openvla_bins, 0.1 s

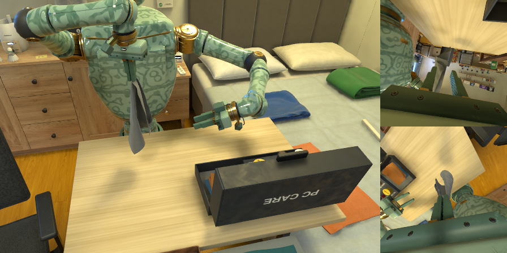R -187 -160 933, 1 76 65, -97 -14 18, 2. L 26 -15 1054, -93 28 25, -5 59 -81, 34. Base. Camera 811, 0 -81 -59

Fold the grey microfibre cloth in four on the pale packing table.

128 129 128 128 127 127 0 127 128 128 128 128 128 78 128 128 128
